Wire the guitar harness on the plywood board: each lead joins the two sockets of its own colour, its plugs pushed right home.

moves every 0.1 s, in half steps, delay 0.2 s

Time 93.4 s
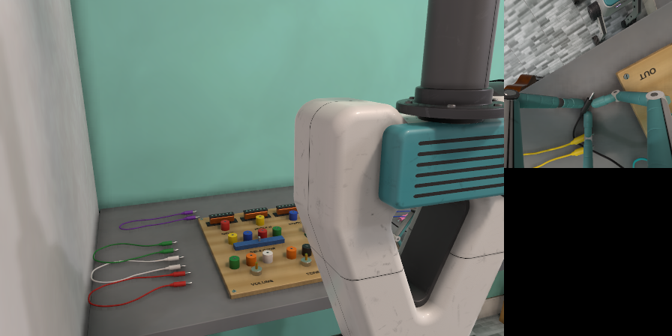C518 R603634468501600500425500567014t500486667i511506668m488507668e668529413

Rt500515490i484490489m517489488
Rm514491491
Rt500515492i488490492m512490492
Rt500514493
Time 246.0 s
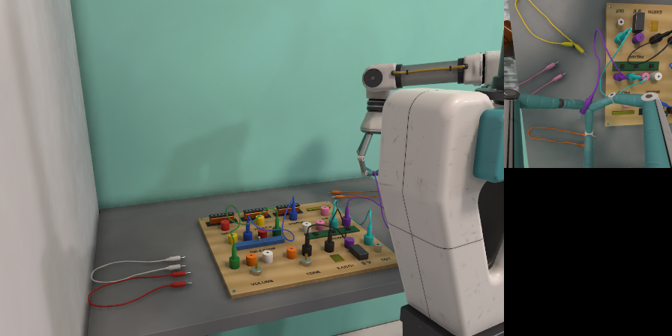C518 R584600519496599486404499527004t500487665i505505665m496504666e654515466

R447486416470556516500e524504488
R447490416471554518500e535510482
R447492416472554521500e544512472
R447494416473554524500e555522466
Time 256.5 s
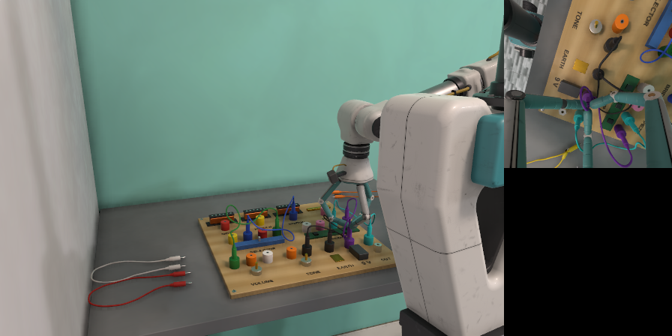C518 R560617473500600499482501598005t500492667i509505667m493504667e647515470

Rt500505497i494496497m505497497
Rt500515490i483489488m516491489
Rt500523483i473484479m525486480
Rt500525480i470482475m528484476
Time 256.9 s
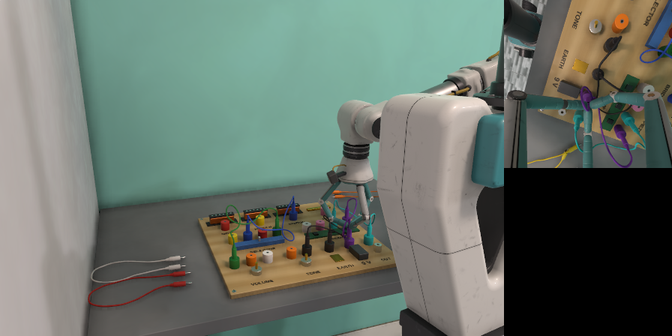C518 R560617473500600499482501598003t500493667i508505667m495503667e647515470

hold
R501502496i470482476
R504506495
R507510494
R507514494
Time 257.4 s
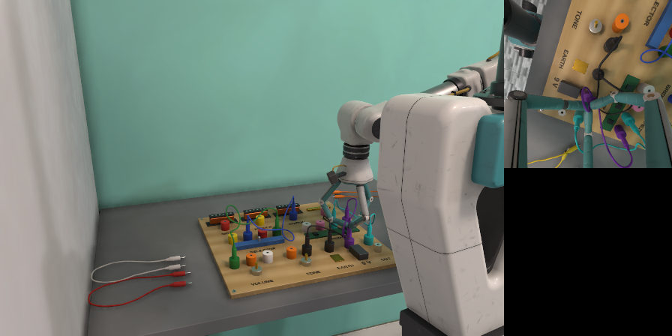C518 R560617473500600499482501598003t500494666i508506667m495504666e647515470

R507518494
R505522493
R504524495
R504526495
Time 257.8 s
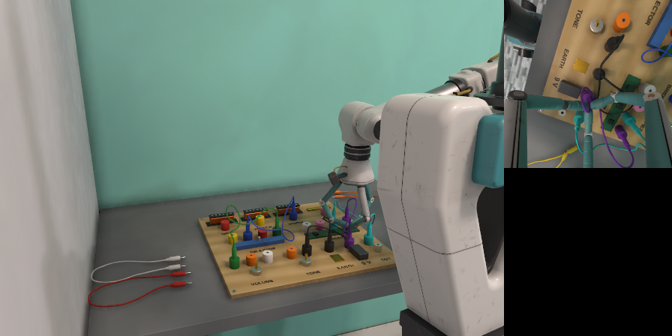C518 R560618473499600500482500598003t500494666i509506666m495504666e647516470

R504520495
hold
hold
R504512495t500522484i470482478m527483479
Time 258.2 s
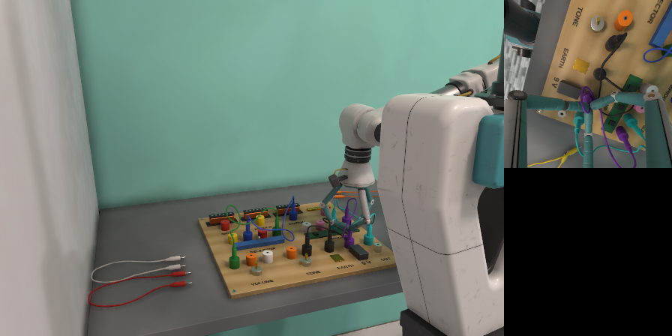C518 R561619472499600500482500598002t500495664i509506665m495504665e648517470

R504504495t500514490i478486486m519488486
R502498494t500499499i494495497m503497497
R502492494t500488503i506502502m490504502e500490500
R502480494t500486503i508504502m487506502
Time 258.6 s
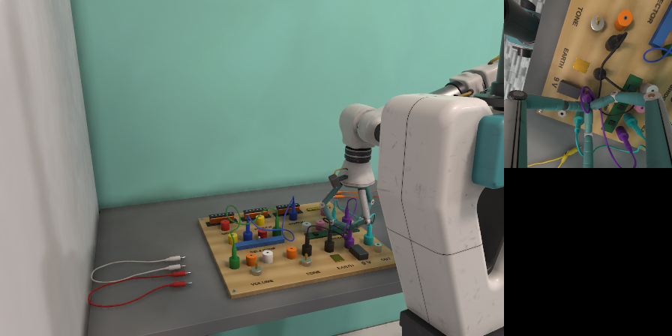C518 R561619473499600500482500598002t500495664i509506666m495504665e648517470

R502460494t500487503i509505502m487507503
R507426503500498500500t500496501i504503501m495503501
R519402512500494500500m500501500
R547410534500484500500i499499500m501500500
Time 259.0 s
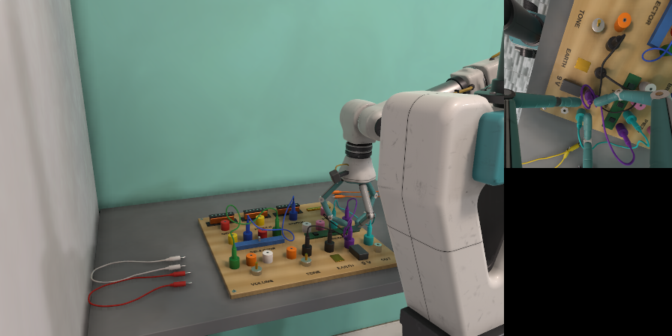C518 R561616472500600499482501598027t500480667i517510668m483509667e648514469

R574438551501474498500t500501500e578490456
R594468566501468498500e584510452
R602486573501466498500e580516450
R605494572500466500500
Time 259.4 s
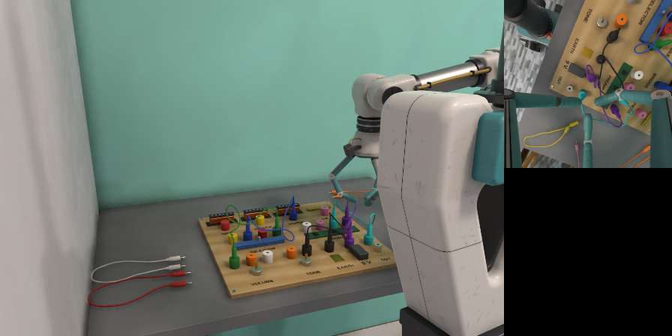C518 R570602479500600499473500596025t500481667i516509668m483510667e657510464

R605498572500466500500
R602502573500464500500
R604504574501464498500
R602510573501464498500e539520466
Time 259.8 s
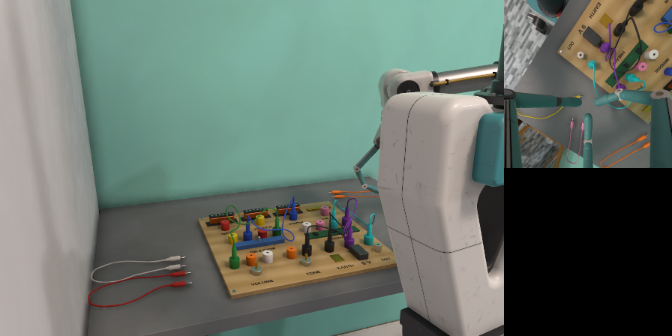C518 R588601491499600499454500589025t500481667i516509668m483510667e670514456

R603516572501466498500
R602528569501466498500
R595544564501468498500
R571566548503476499500
